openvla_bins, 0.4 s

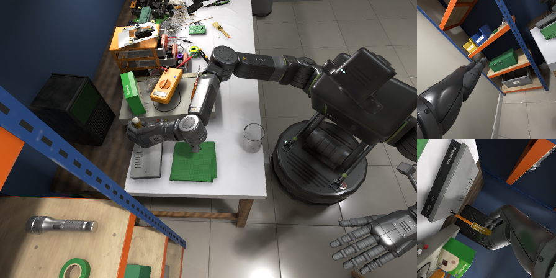R -235 -39 791, -61 -47 64, -72 66 -21, 14, tips 15 31 124, 21 59 125, 3 61 125, -13 60 121, -27 58 110. L 362 249 580, -32 61 72, 87 -11 48, 30, tips 56 -104 75, 27 -144 97, 5 -154 101, -18 -145 98, -39 -121 88. Camera 1530, -7 -51 -86

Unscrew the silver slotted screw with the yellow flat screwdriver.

126 129 127 134 161 185 0 128 128 128 128 128 128 128 128 128 128 128 128 128 128 128 128 128 128 128 128 128 81 128 128 128 128 128 128 128 128 128 128 128 128 128 128 128
